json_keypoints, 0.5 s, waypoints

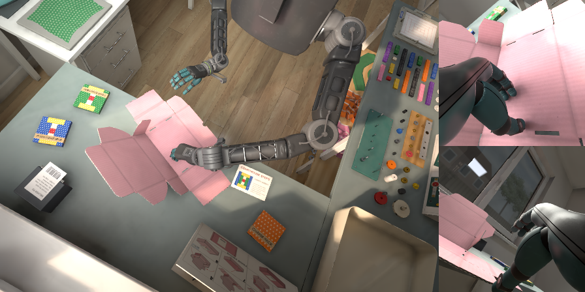R 335 -192 838, 84 -28 -47, 45 -14 88, 90, tips 15 -6 125, 21 99 125, 4 99 125, -12 100 122. L 561 -6 797, 0 0 -100, -12 99 0, 42, tips 15 -18 124, 21 -73 125, 4 -75 125, -12 -77 122. Base. Camera 831 167 1814, -36 -8 -93, -53 84 13
{"right": {"points": [233.8, -158.7, 894.4, 310.1, -184.3, 789.8, 359.0, -199.5, 886.9], "thumb": [15.0, -5.5, 124.7], "index": [21.2, 99.4, 125.2], "middle": [4.1, 99.2, 125.5], "ring": [-12.3, 99.7, 121.7]}, "left": {"points": [560.6, -6.1, 917.3, 556.9, 25.0, 797.4, 564.5, -36.1, 797.1], "thumb": [14.9, -17.8, 124.2], "index": [21.5, -73.4, 125.1], "middle": [3.8, -75.3, 125.0], "ring": [-12.3, -77.1, 121.8]}, "base": [0.0, 0.0, 0.000]}

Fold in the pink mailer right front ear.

{"right": {"points": [249.3, -165.2, 851.1, 325.6, -190.8, 746.6, 374.4, -206.0, 843.4], "thumb": [15.1, -5.7, 124.7], "index": [21.1, 99.7, 125.7], "middle": [4.5, 99.9, 125.2], "ring": [-12.3, 99.5, 121.7]}, "left": {"points": [558.9, -6.1, 901.7, 554.3, 33.6, 783.0, 563.7, -37.7, 780.6], "thumb": [15.3, -17.5, 124.3], "index": [18.2, -85.9, 126.4], "middle": [3.8, -81.3, 126.4], "ring": [-12.3, -77.0, 121.7]}, "base": [-0.2, 0.0, 0.000]}
